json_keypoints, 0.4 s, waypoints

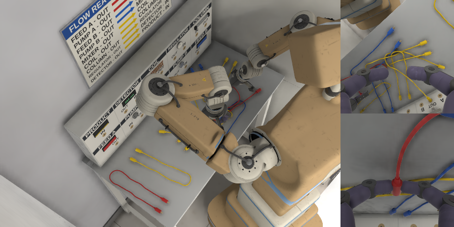R 481 -92 20, 44 9 -90, -20 98 0, 7, tips 0 -13 129, 0 11 130. L 275 169 231, 6 -2 -100, 34 94 0, 22, tips 0 20 130, 0 -19 130. Base. Camera -189 570 1390, 45 -23 -86, -57 -81 -9
{"right": {"points": [428.7, -102.7, 128.0, 483.7, -105.7, 20.5, 478.1, -79.0, 20.4], "thumb": [0.0, -12.7, 129.3], "index": [0.0, 11.2, 130.0]}, "left": {"points": [268.4, 171.7, 351.0, 282.3, 188.8, 231.2, 267.9, 149.2, 231.3], "thumb": [0.0, 20.0, 129.5], "index": [0.0, -18.8, 130.4]}, "base": [0.0, 0.0, 0.000]}

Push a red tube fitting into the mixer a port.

{"right": {"points": [482.6, -91.1, 108.6, 536.9, -84.7, 1.3, 531.1, -65.6, 1.4], "thumb": [0.0, 6.3, 115.3], "index": [0.0, -17.8, 106.0]}, "left": {"points": [268.5, 171.8, 351.1, 282.4, 189.0, 231.2, 268.0, 149.3, 231.3], "index": [0.0, -18.9, 130.4]}}
